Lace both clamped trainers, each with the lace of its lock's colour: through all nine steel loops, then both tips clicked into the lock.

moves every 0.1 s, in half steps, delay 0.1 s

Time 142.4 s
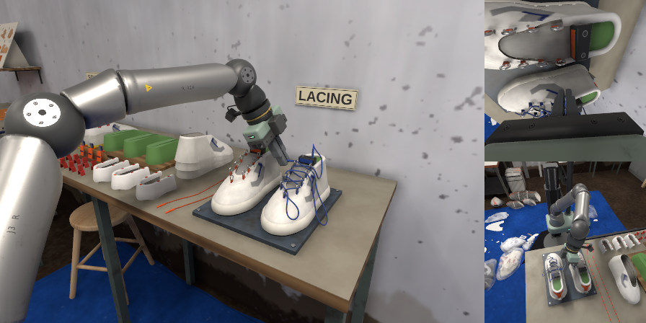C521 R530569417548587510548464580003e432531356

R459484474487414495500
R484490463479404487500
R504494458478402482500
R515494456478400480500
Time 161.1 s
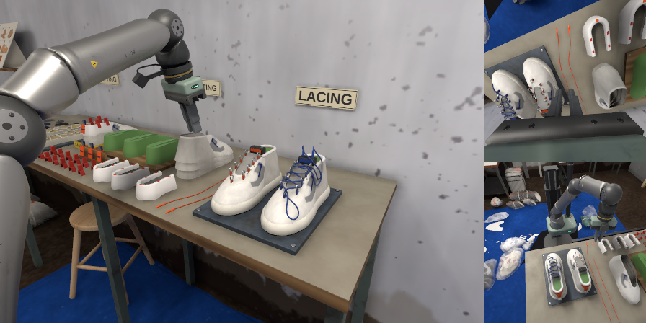C521 R475553425519597516434500575013e424529341

R469602459503494497500
R463614456503494497500
R464616454505494497500
R470600462503494497500
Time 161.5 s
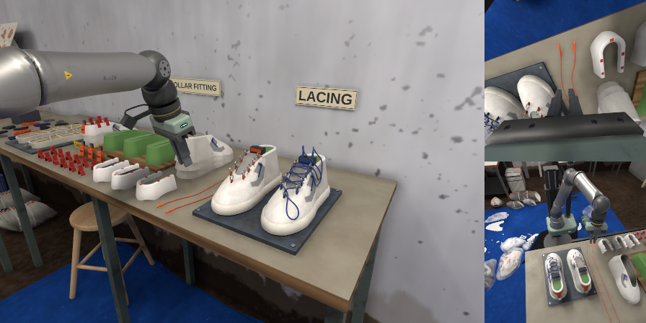C521 R469574417520596519431500572013e420521323

R478574470501496496500
R485544484500498498500
R494516492
hold
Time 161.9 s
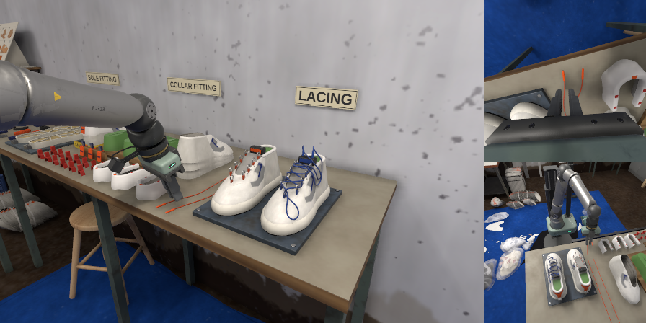C521 R463590411522595522429500570013e422518313

hold
hold
hold
R499512498492500508500
R497524495486498515500e479514544
